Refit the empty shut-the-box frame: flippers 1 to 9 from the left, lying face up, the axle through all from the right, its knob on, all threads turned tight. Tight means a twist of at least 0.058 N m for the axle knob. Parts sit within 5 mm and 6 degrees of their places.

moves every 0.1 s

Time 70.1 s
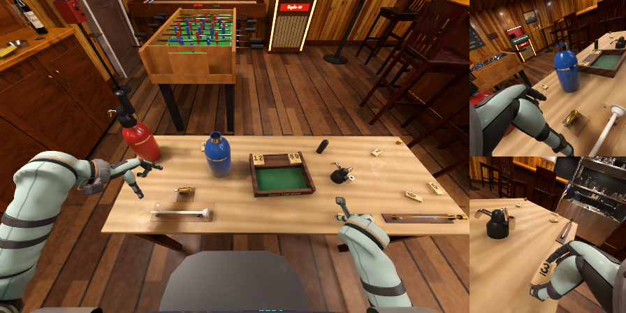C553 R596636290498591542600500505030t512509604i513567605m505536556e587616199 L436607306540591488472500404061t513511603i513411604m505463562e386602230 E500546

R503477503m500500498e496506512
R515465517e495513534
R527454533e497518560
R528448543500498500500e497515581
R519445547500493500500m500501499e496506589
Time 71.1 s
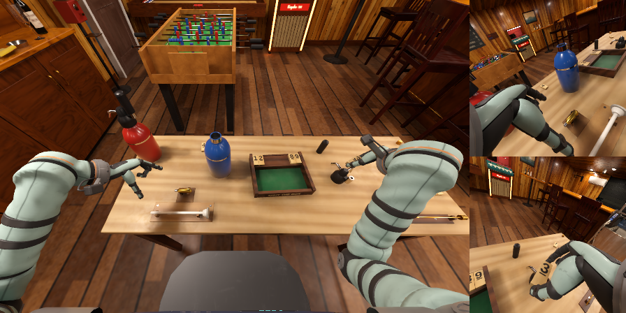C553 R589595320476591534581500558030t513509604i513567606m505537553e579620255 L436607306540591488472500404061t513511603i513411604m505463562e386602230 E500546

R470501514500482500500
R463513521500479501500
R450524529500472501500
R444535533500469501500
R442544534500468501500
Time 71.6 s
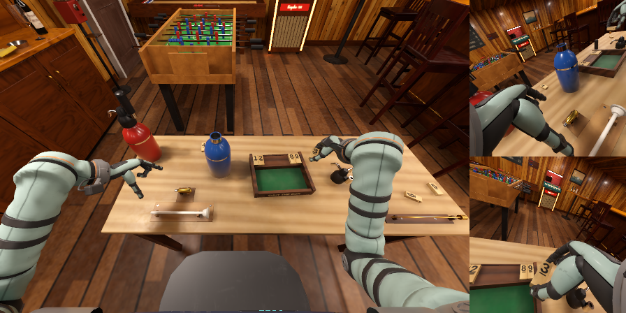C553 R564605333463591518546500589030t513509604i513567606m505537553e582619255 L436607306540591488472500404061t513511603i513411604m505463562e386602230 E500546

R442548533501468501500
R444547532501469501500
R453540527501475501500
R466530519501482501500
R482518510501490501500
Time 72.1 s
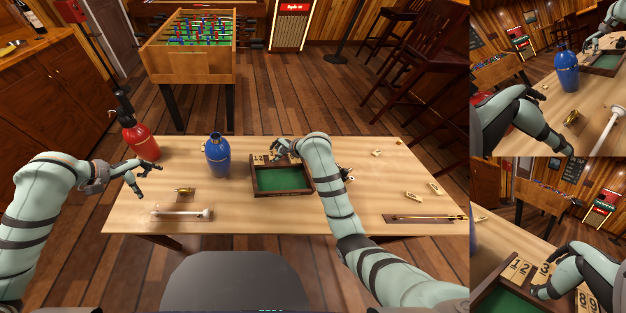C553 R536627348459591498496501600030t513509604i513567606m505537553e579617262 L436607306540591488472500404061t513511603i513411604m505463562e386602229 E500546

R495509502
hold
hold
hold
hold
hold
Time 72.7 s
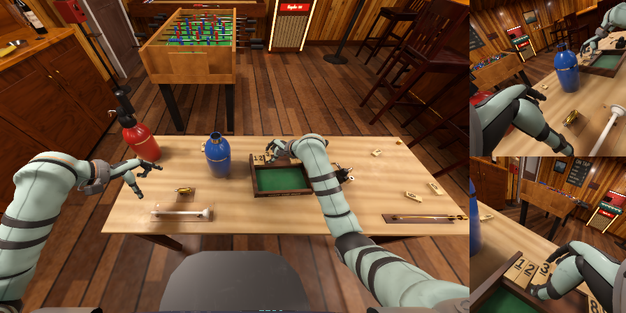C553 R535630349458591497493500600030t513509604i513567606m505537553e579617262 L436607306540591488472500404061t513511603i513411604m505463562e386602230 E500546

hold
R501501499
R500504499
R500506499e495503498
R500507499
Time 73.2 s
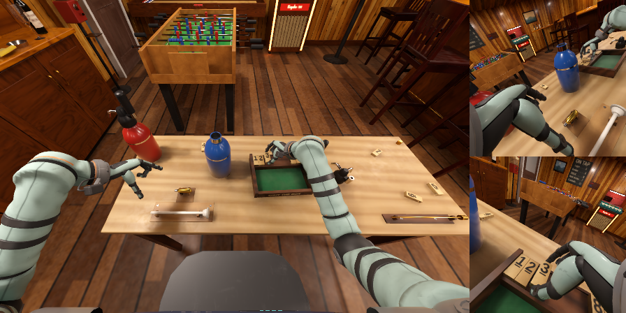C553 R535632349458591497493500600030t513509604i513567606m505537553e578617261 L436607306540591488472500404061t513511603i513411604m505463562e386602229 E500546

R500507499500500501500
R500505499
R498502499
R497499499t501509499i500491499
R498499499t500503500i500497500
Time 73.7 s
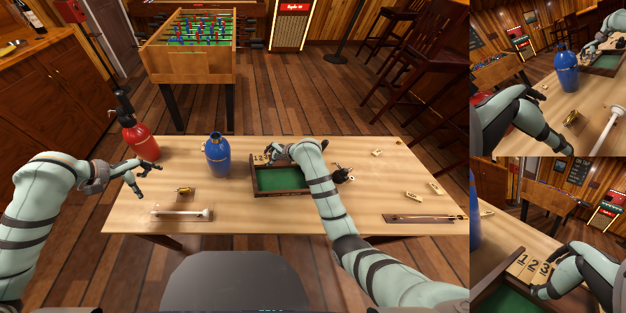C553 R534634349458591497493500600031t513509604i512567605m505537553e577618260 L436607306540591488472500404061t513511603i513411604m505463562e386602230 E500546

Rt500499500i500501500
R500499498t500499500
Rt500498500i500502500
R501499497t500498500i500502500
R501499497t500496500i500504500
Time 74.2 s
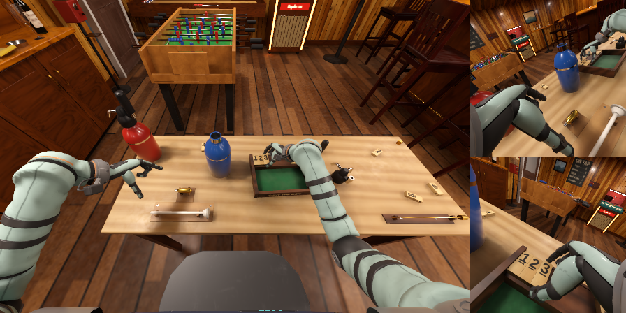C553 R534635348458591497493500600035t512507604i512570606m505537553e577618260 L436607306540591488472500404061t513511603i513411604m505463562e386602229 E500546

R501499497
R501499496t500499500i500503500m500499504
Rm500500505
Rm500500505
R500499498m500500505
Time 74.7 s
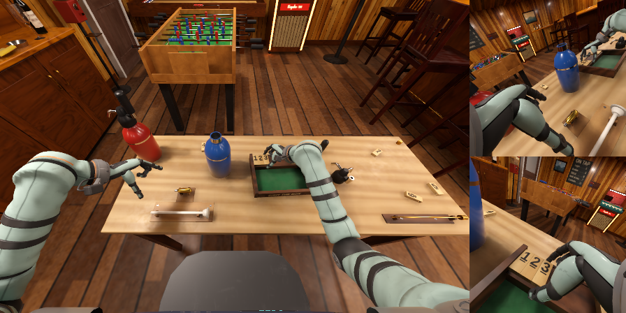C553 R534635347458591497493500600038t512505604i512573606m505537557e577619259 L436607306540591488472500404061t513511603i513411604m505463562e386602230 E500546

Rm500500504
R501498499
Rm500500502
hold
R500497501
R500494503499500499500
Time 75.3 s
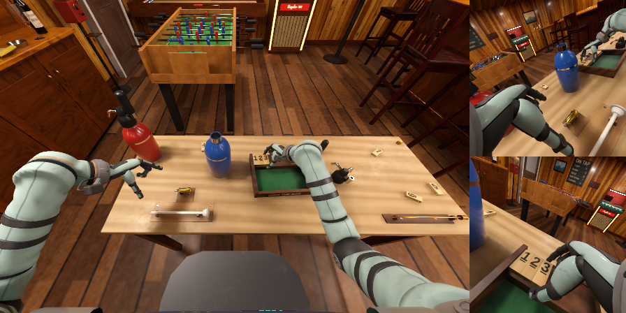C553 R534635347458591497493500600038t513505604i512574606m505537562e577618259 L436607306540591488472500404061t513511603i513411604m505463562e386602230 E500546

R501488502
R501483500t500497500i500503500
R500485499
R500488499
R502481499
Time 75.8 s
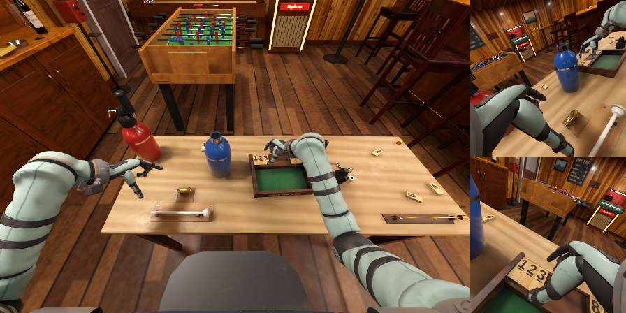C553 R534628348459591496493501600041t512503604i512576606m505537562e578617263 L436607306540591488472500404061t513511603i513411604m505463562e386602229 E500546

R508471499501503500500m500500501
R525467499500512500500
R543468500500522500500
R555477500500528500500e508500494
R562487499500532500500
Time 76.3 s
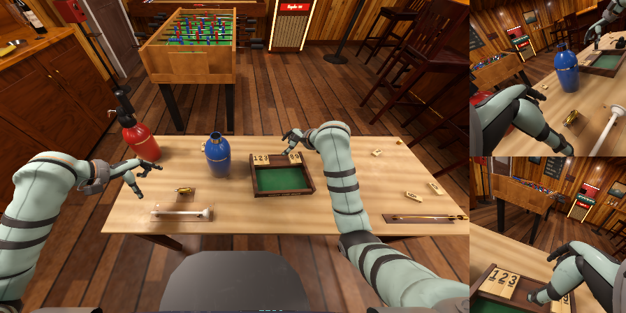C553 R551613349459591509522501597042t513502604i512576606m505537563e582615263 L436607306540591488472500404061t513511603i513411604m505463562e386602229 E500546

R564494499500533500500
R564498500500533499500
R564500500500533499500
R560500500500532499500
R545500500500524499500
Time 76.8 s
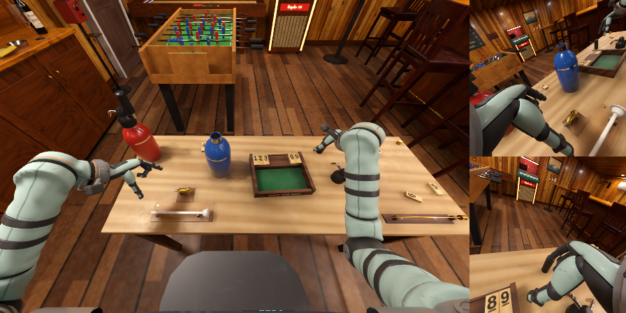C553 R585612350471591531575501567042t513502604i512577606m505537563e584616261 L436607306540591488472500404061t513511603i513411604m505463562e386602230 E500546

R527499499500515499500
R513499499500508499500
hold
hold
hold
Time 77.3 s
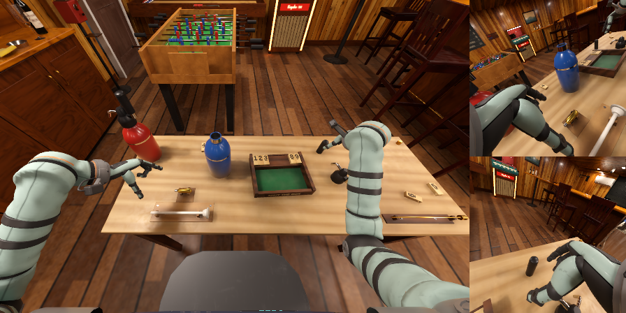C553 R593612351477591534583500555042t513502604i512577606m505537563e584616261 L436607306540591488472500404061t513511603i513411604m505463562e386602230 E500546

hold
hold
R500500499
hold
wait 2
B500497500
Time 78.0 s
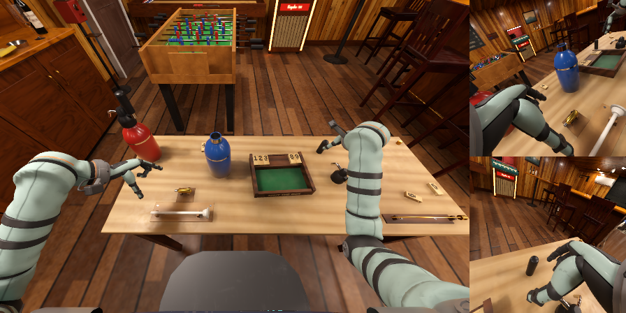C553 R593613351477591534583500555042t513502604i512577606m505537563e584616261 L436607306540591488472500404061t513511603i513411604m505463562e386602230 E500546

B501487500
B502473500
B502460500
B503451499
B504444499
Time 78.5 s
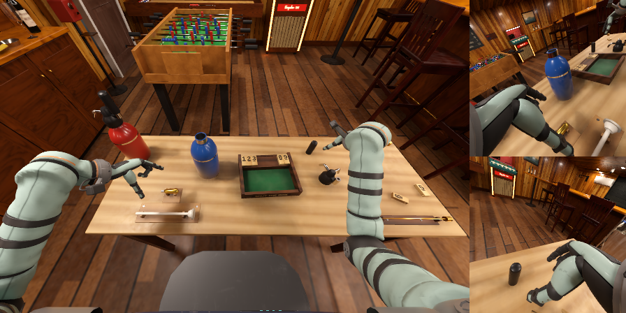C553 R594613351477591534583500555042t513502604i512577606m505537563e585616261 L437607306540591488472500404061t513511603i513411604m505463562e387602230 E500546

B504441499
B503443500
B503448500
B503456499
B502467499
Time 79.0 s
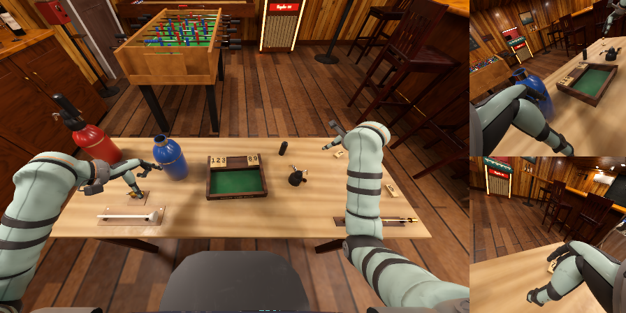C553 R592613351477591534583501555042t513502604i512577606m505537563e582616261 L435607306540591488472500404061t513511603i513411604m505463562e384602230 E500546

B501480500
B500492500
hold
hold
hold
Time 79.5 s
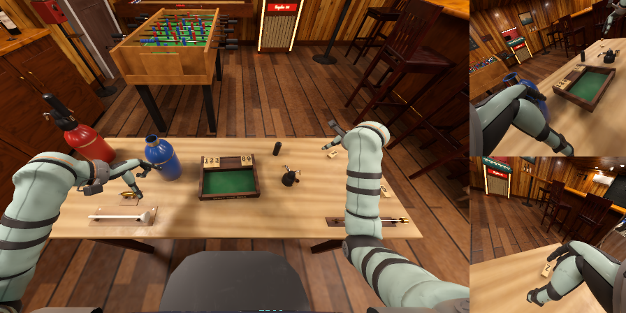C553 R593612351477591534583500555042t513502604i512577606m505537563e584616261 L436607306540591488472500404061t513511603i513411604m505463562e387602230 E500546

hold
hold
hold
hold
R512500505 L499495499t500499500i500501500
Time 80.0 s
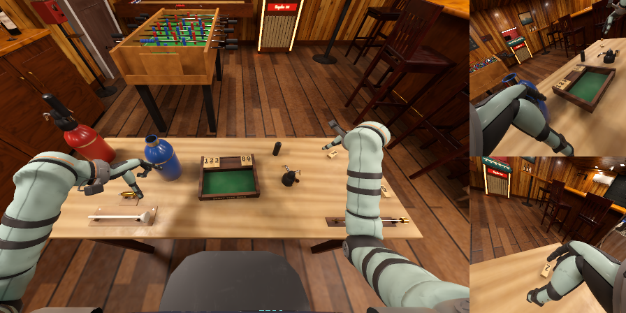C553 R593613351477591534583500555042t513502604i512577606m505537563e584616261 L436607306540591488472500404061t513511603i513411604m505463562e386602230 E500546

R527504512 L500490499t500494501i499506501
R537512518 L500479500t500489501i499511501
R541521520501500500500 L495468502t500485501i500515501
R533528515 L478464511t500487500i500513500e482474516
R521532508 L461466520t500488500i500512500e485474517
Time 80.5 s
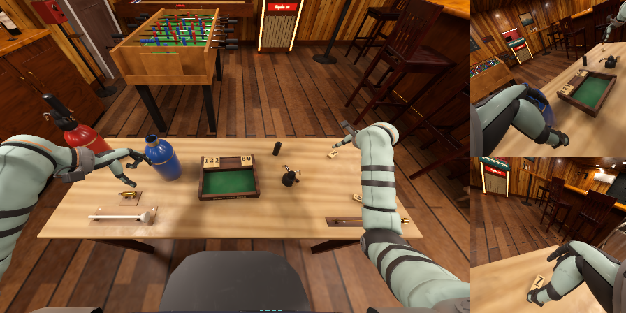C553 R610622360477591534583501556042t513502604i512577606m505537563e593611263 L431595308540591488472500404039t513496605i513426605m505463562e378593235 E500546

R509530503 L450477529501503501500t500488500i500511500e490479519
R502524500 L447491537502507505500t501488499i501511499m500500499e497485526
R500516499 L455508543505516511500t500499500i500501500m499500500e506494538
R500507500 L467522548509525517500t500498500i500501500m500500501e516501548
R500502500 L482535555513530520500t500491499i501510499m500500499e528511554
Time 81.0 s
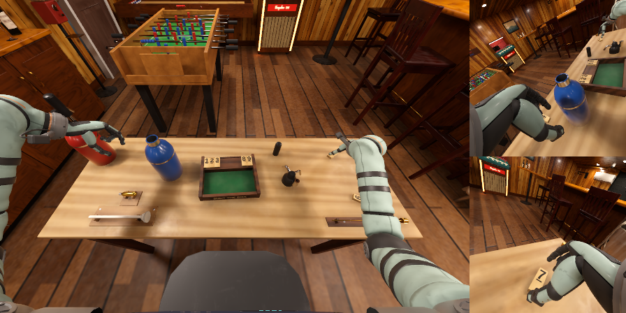C553 R613634361477591535583500555042t513502604i512577606m505537563e595611260 L406594330523596487450501414024t513486604i513436605m505463562e379586253 E500546

L494545560517532520500t502477494i503525493m501500497e540517555
L505552563520533519500t500499500i500501500m501500500e549517553
L513554561521533517500t499506501i498491501m500500501
L515552546523533514500
L512547529524532511500i499493501
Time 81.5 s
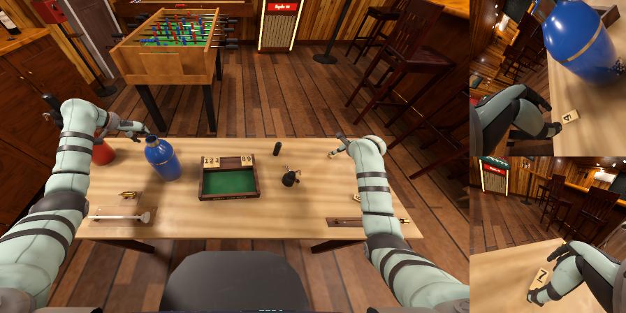C553 R612634361477591535583500555042t513502604i512577606m505537563e594611259 L406621362494598518408502460017t513481604i513440605m505463562e401592278 E500546

L506536513520526508500
L502526502515518505500t500501500
L501515498508510502500
L501506498503503501500
hold
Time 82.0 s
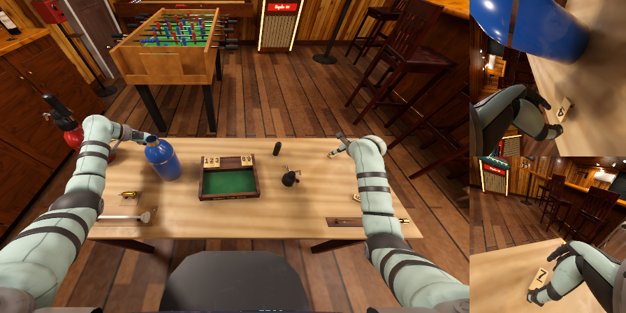C553 R613634361477591535583500555042t513502604i512577606m505537563e594611260 L407634367496591541401501489021t512484604i513438605m505463562e406595279 E500546

hold
hold
R500502499
R501507499
R501511499
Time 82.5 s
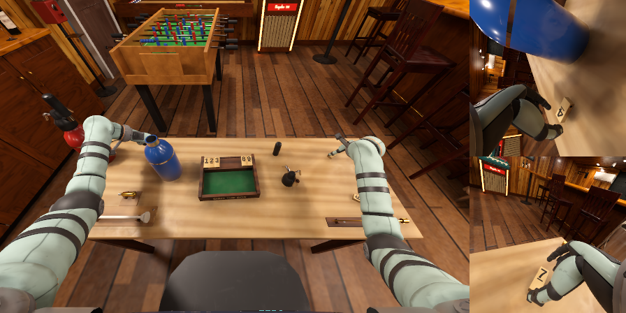C553 R613635361477591535583500556042t513502604i512577606m505537563e594612259 L407634367496591542401500489021t512484604i513438605m505463562e406595279 E500546

R501513499
R501511499
R500508499t500503500i500498500
R500504499t500505500i500496500
R501500500
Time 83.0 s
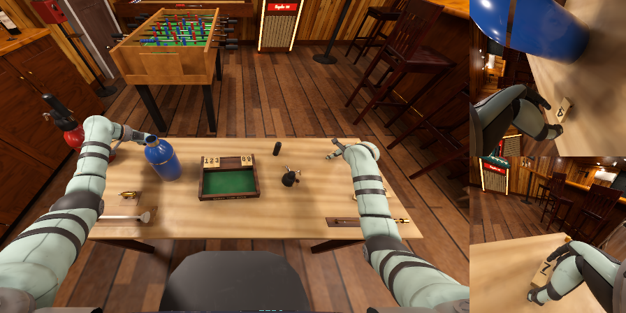C553 R613642361477591535583500556039t513504604i512575606m505537563e594612259 L407634367496591542401500489021t512484604i513438605m505463562e406595279 E500546

R502499500t500504500i500496500
R502498500t500504500i500496500
Ri500496500
Rt500504500i500496500
Rt500504500i500496500
Rt500502500i500498500
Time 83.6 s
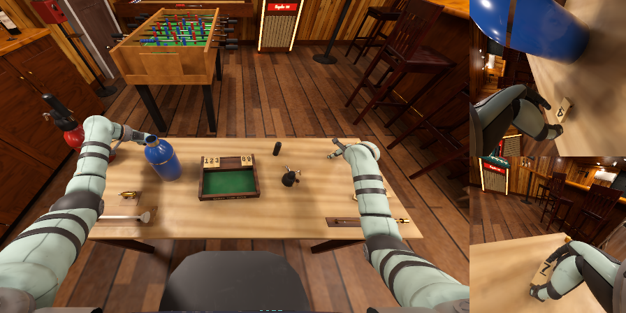C553 R614642361477591535583500556031t512509604i512569606m505537563e594612259 L407634367496591542401500489021t512484604i513438605m505463562e406595279 E500546

Rt501505500i501494500m500500498
Rt501510499i501490499m500500497
Ri501489499
R500496499t501512499i501489499m500500497
R500493499i501489499m500500497
R500489499 L500498499500501500500
